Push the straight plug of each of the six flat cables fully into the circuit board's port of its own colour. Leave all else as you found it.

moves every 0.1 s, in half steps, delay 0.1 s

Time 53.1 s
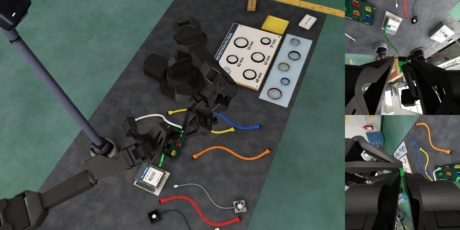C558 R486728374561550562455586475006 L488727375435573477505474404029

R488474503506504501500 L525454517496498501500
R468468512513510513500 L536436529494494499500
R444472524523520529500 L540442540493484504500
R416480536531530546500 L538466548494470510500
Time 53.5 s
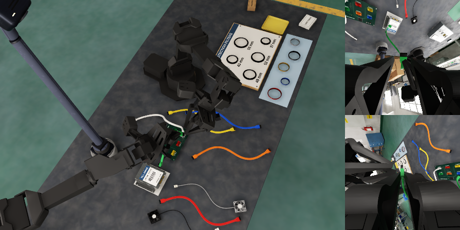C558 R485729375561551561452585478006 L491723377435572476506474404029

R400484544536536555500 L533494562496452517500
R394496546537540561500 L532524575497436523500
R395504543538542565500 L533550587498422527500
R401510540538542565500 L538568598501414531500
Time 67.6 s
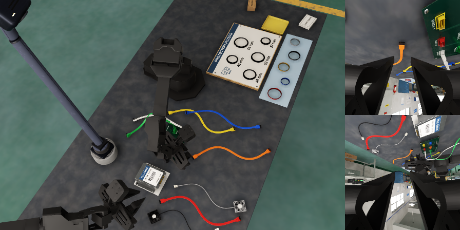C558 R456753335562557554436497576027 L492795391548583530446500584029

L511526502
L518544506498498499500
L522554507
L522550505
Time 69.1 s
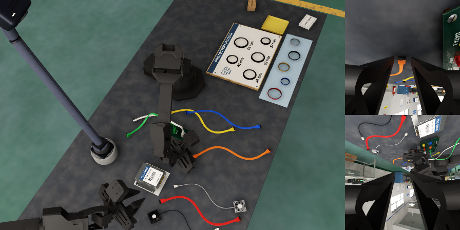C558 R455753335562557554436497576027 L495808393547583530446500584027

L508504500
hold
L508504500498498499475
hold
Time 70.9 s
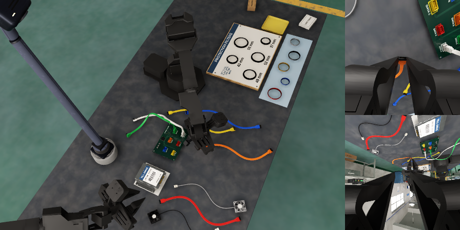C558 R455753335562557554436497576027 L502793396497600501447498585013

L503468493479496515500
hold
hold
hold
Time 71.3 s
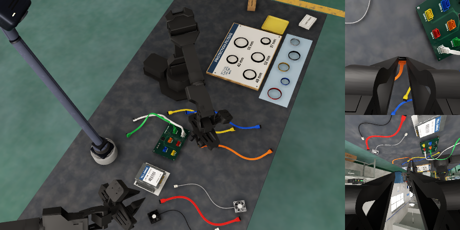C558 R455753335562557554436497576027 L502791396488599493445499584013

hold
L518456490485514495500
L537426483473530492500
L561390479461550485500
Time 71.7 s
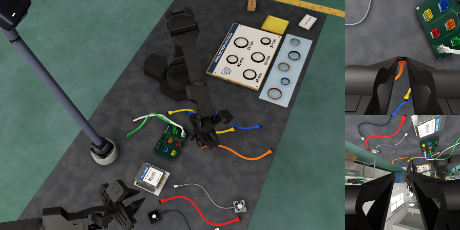C558 R455753335562557554436497576027 L503789395488599490452503588013

L577362478452562479500
L584346480446570474500
L583340484446572472500
L581338487446570472500
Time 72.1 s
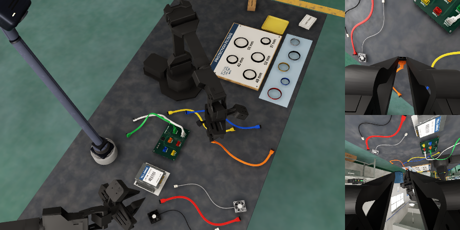C558 R455753335562557554436497576027 L514773393491596473486526596013

L575342488448570473500
L573350487449572475500
L566358484449574475500
L556364485447574476500
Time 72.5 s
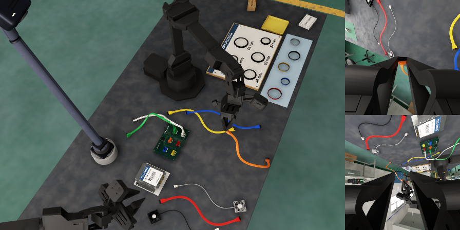C558 R455753335562557554436497576027 L528749391487586451537550578013

L539378483447576476500
L511396479445578476500
R498474500500498492495 L482412476445578476500
R501456512490492484500 L452434472443578477500
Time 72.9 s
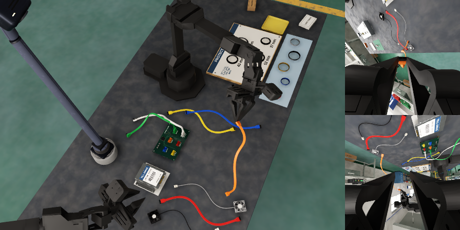C558 R455753335562557554435498576026 L532734389473573437572559537013

R504436524477484473500 L429450470443578478500
R508422543462472460500 L415466469444578480500
R513414556449462450500 L402482468446578482500
R514410560440456444500 L398484469444578482500
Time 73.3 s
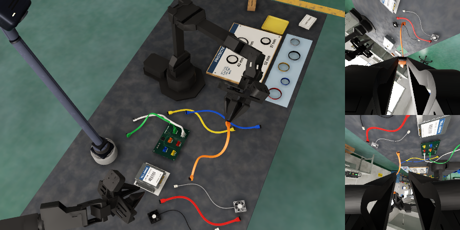C558 R456747340563558552427520566022 L520729384452558434585551484013

R515406562437454443500 L398478471444578480500
R517406564435454443500 L401476472444578480500
R515404564437454443500 L402476470444578480500
R515402564437454443500 L402476468442580481500
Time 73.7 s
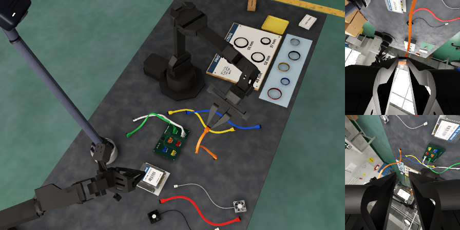C558 R458735350567557549426560531022 L505728379431547445571528435013

R515404564439454443500 L402478470442580479500
R518412559442458448500 L401478472442580479500
R523424554450464452500 L402478476444578480500
R534448547465474463500 L413480480451568483500
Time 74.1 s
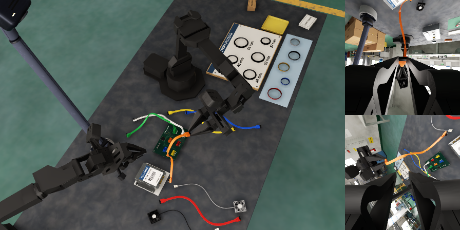C558 R460723360570553547445583489022 L490727374416542466536496407013

R543470543479484472500 L430482484460556487500
R548488536 L453486491471540490500
R546494528497498488500 L470488495480528492500
R537492518 L483488498486516495500
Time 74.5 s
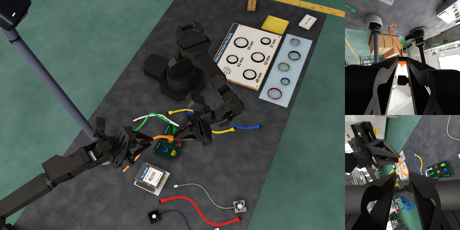C558 R467724366572551547454586477022 L481727372412543482509478403013

R527488510
hold
R511478502
hold
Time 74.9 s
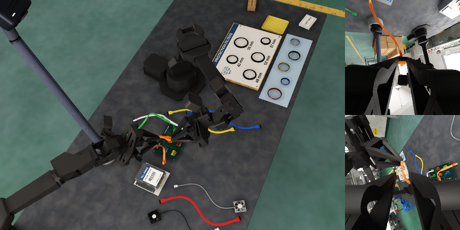C558 R470725368572551546455586476022 L480727372412544483506476403013

hold
hold
hold
hold
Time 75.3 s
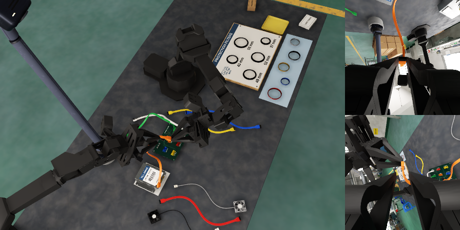C558 R470725368572551546455586476022 L480727372412544483506476403013

hold
hold
hold
hold
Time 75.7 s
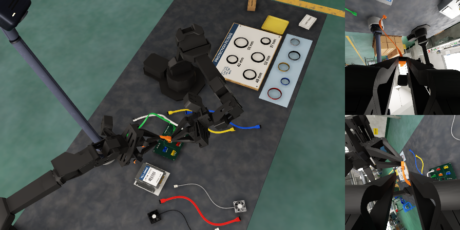C558 R470725368572551546455586476022 L480727372412544483506476403013

hold
hold
hold
hold
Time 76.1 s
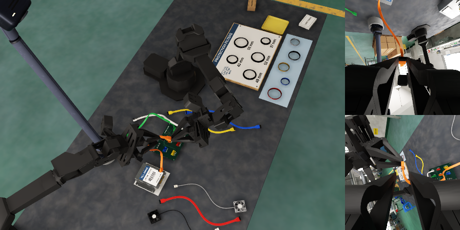C558 R470725368572551546455586476022 L480727372412544483506476403013

hold
hold
hold
hold
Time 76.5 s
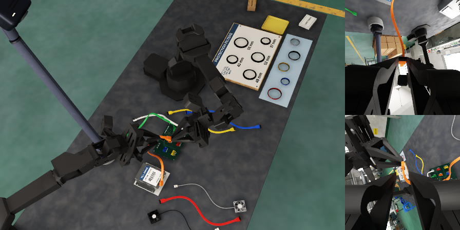C558 R470725368572551547455586476022 L480727372412544483506476403013

hold
hold
hold
R512490507504500493500
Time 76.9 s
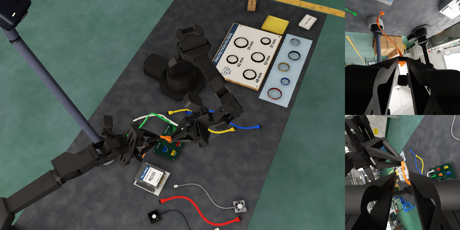C558 R470725368572551547455586476022 L480727372412544483506476403013

R520502514506500490500
R525508519508502490500
R523510517508502490500
R516506515
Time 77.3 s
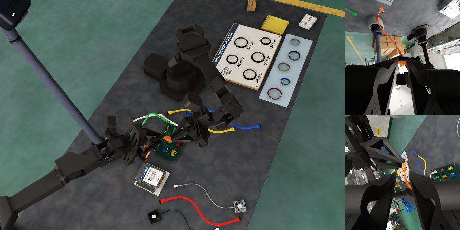C558 R474727370574547547458588479022 L480727372412544483506476403013

R511502512
hold
R503492503503500497500
hold
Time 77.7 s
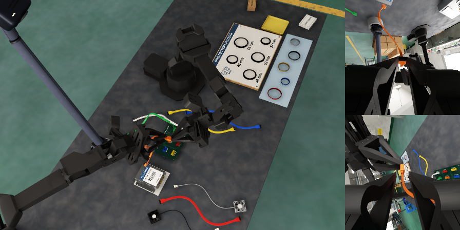C558 R475729371575546547459589479022 L480727372412544483506476403013

hold
hold
hold
hold
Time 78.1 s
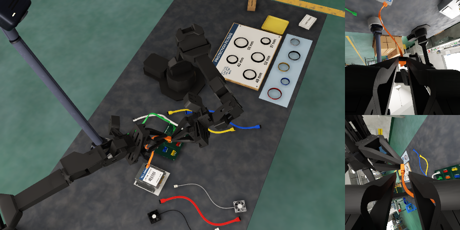C558 R475729371575546548459589480022 L480727372412544483506476403013

hold
hold
hold
hold
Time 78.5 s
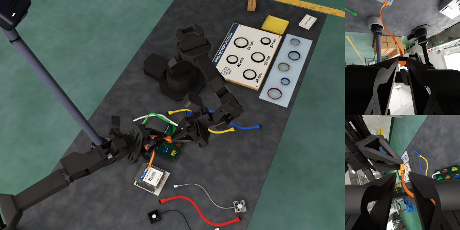C558 R475729371575546548459589480022 L480727372412544483506476403013

hold
hold
hold
hold
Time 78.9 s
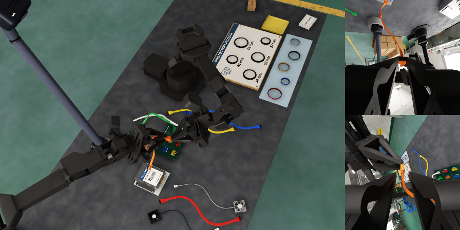C558 R475729371575546548459589480022 L480727372412544483506476403013

hold
hold
hold
hold
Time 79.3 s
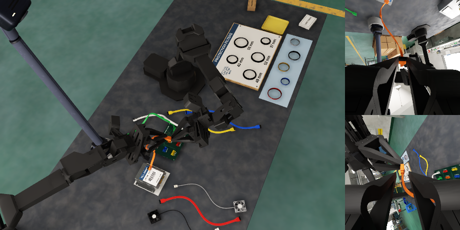C558 R475729371575546548459589480022 L480727372412544483506476403013

hold
hold
hold
hold
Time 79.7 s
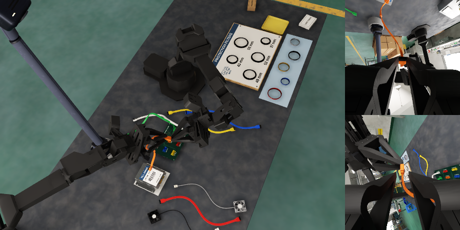C558 R475729371575546548459589480022 L480727372412544483506476403013

hold
hold
R506484501498500499500
R513482501496500501500
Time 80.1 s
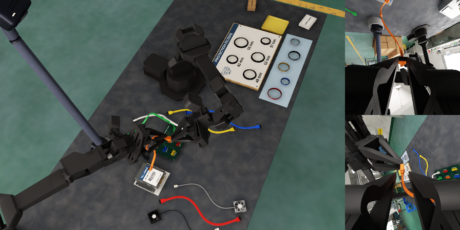C558 R475729371575546548458589480022 L480727372412544483506476403013

R516480500494500501500
R514478499498500499496
hold
hold
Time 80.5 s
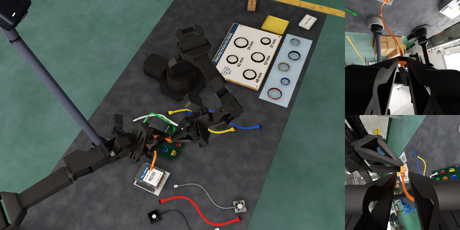C558 R477730371574549546457587476018 L480727372412544483506476403013

R504478499
R504478499503500495483
hold
hold
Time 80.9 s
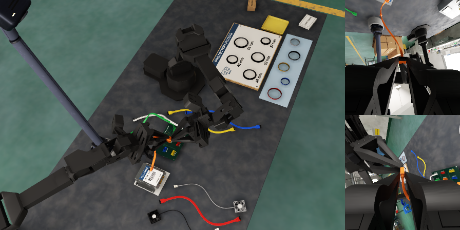C558 R477730371574550546456587476007 L480727372412544483506476403013

hold
hold
hold
hold
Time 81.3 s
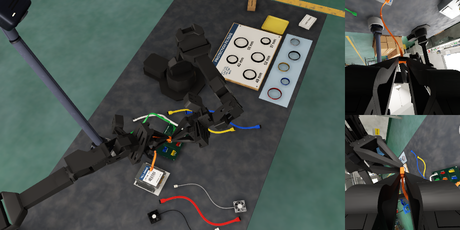C558 R477730371574550546457587476006 L480727372412544483506476403013

L497486503496500499516
hold
hold
hold
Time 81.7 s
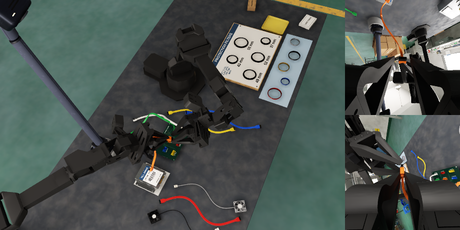C558 R477730371574549546457587476006 L480727372412544483506476403029

L503482505
L518474506
R492474502507504503500 L540470513
R473468508515510513500 L564470520
R449472518526522531500 L584488532497498497500
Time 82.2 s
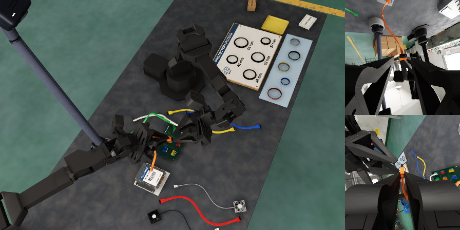C558 R477730371573550546455586477006 L483725373412544484506476403029

R428482527536532549500 L593510546501496494500
R415494532540538563500 L600538558504496489500
R413510533539544569500 L603564568507496488500
R415518531537544571500 L606578575509496487500
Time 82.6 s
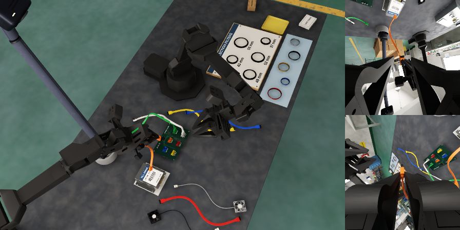C558 R465736376561567542424564507006 L500732380414548484507479403029

R415524532537544571500 L609588577509494487500
R421538531534540566500 L611592576511494487500
R432558526528534559500 L608594573511494487500
R451580526521526546500 L607596571512494489500
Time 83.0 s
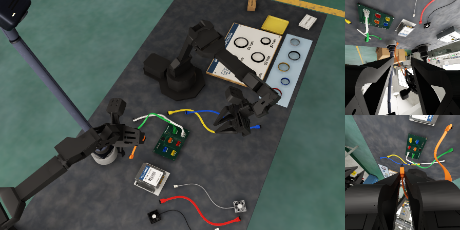C558 R453743381542580543411527537006 L518748391418555484508484402029

R478598530516516533500 L607600569512494489500
R510596543513510520500 L609598569512494489500
R542584554513506509500 L611596570514494489500
R561574566512504507500 L611594570513494487500
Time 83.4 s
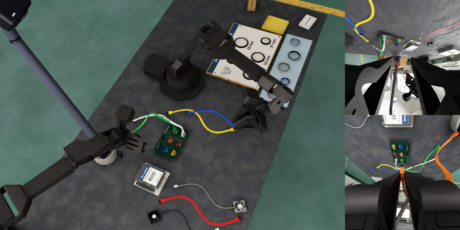C558 R451758385533583545411511545006 L534763401421559485510489401029

R571564576512504505500 L613590570511494485500
R576556579512502505500 L615588567508494484500
R576556579510502506500 L613588570508494484500
R567554575510500508500 L604584568509494486500
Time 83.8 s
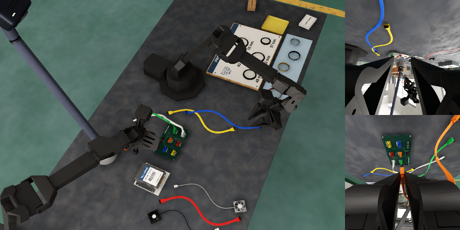C558 R462774398528583548411503546006 L553781414426566488513496401029

R555554567508500506500 L590572559507496486500
R543552560 L572554545505496488500
R537550551508500498500 L552534529
R527542543 L535518516
